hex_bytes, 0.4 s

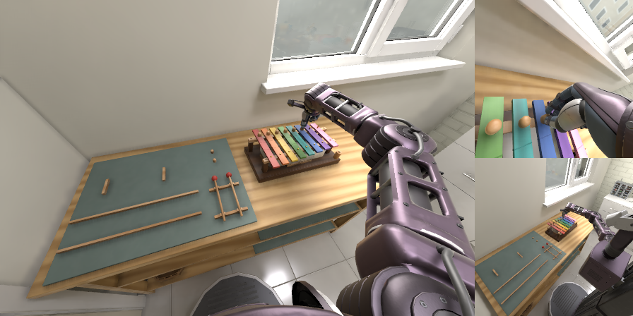R 290 413 580, 0 100 1, 48 -1 88, 2, tips 13 32 105, 20 47 105, 5 46 104, -8 34 55, -18 33 50. Base. Head -13 47. Camera 552, 0 73 68, 100 0 0

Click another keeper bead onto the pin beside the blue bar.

7F67F7840800800800F6E800800800800800800800800800800800800800800800800800800800800
